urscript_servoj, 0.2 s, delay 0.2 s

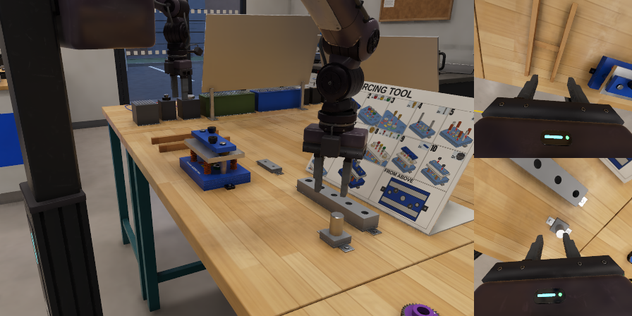R joints 89 91 -121 107 -59 -9 -104, 320 -454 109, 0 0 -100, 46 -89 0, 40. L joints 107 64 -127 123 -68 -5 -34, 369 270 191, 1 0 -100, 1 -100 0, 60. Torso joints 909. Base. Camera -219 -888 403, 55 77 -33, 81 -58 -1
servoj([1.5555, 1.5931, -2.1072, 1.8716, -1.0337, -0.1566, -1.8133]) # right
rq_move(163) # right
servoj([1.8718, 1.1210, -2.2083, 2.1548, -1.1887, -0.0941, -0.5891]) # left
rq_move(116) # left
set_torso([0.909])
set_base([0.000, 0.000, 0.0000])

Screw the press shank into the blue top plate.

servoj([1.5160, 1.5682, -2.1254, 1.7778, -0.9654, -0.1177, -1.8806]) # right
servoj([1.8720, 1.1219, -2.2086, 2.1555, -1.1888, -0.0946, -0.5894]) # left
set_base([0.000, 0.000, 0.0001])
